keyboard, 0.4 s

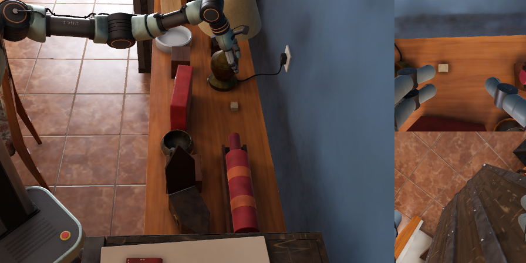R -411 1023 326, 0 100 0, 68 0 74, 126, tips 0 -75 146, 12 74 147, -12 74 147. L 170 918 1133, 41 91 4, -3 5 -100, 54, tips 0 36 145, 12 -35 147, -12 -34 146. Camera 2073, 3 75 66, 100 -4 0

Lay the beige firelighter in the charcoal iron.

R> f37 L> a1 f36
